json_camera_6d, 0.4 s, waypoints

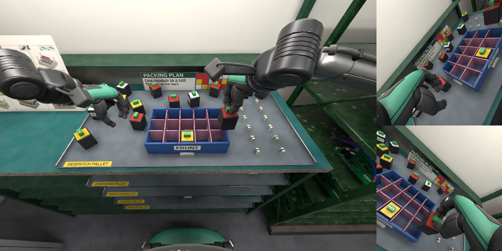R 123 -50 408, 2 63 77, -7 -77 63, 9, tips 15 35 124, 23 58 125, 7 58 125, -10 43 56, -22 41 51. L -216 -21 434, 0 65 76, -42 69 -59, 25, tips 15 -27 125, 24 -67 125, 7 -67 126, -10 -40 66, -21 -39 59. Base. Head -1 43. Camera 461, 0 -66 -75
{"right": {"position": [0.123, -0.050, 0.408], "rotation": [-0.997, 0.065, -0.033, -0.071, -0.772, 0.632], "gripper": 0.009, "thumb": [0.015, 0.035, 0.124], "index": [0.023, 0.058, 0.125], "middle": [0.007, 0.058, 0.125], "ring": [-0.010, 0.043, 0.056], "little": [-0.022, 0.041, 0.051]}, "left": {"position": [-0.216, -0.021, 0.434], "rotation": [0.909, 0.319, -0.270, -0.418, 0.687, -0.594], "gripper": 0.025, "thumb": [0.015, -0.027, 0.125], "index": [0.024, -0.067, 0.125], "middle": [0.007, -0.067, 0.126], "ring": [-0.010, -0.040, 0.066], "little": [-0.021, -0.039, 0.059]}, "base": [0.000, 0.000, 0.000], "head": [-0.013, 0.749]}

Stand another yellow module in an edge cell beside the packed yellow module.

{"right": {"position": [0.105, -0.021, 0.428], "rotation": [-0.998, 0.056, -0.024, -0.059, -0.772, 0.633], "gripper": 0.000, "thumb": [0.018, 0.056, 0.115], "index": [0.021, 0.047, 0.121], "middle": [0.006, 0.048, 0.120], "ring": [-0.010, 0.043, 0.055], "little": [-0.021, 0.041, 0.051]}, "left": {"position": [-0.334, -0.023, 0.437], "rotation": [0.764, 0.487, -0.424, -0.645, 0.568, -0.511], "gripper": 0.025, "thumb": [0.015, -0.026, 0.125], "index": [0.024, -0.067, 0.125], "middle": [0.007, -0.067, 0.126], "ring": [-0.010, -0.040, 0.066], "little": [-0.021, -0.039, 0.059]}, "base": [0.000, 0.000, 0.000], "head": [-0.013, 0.748]}
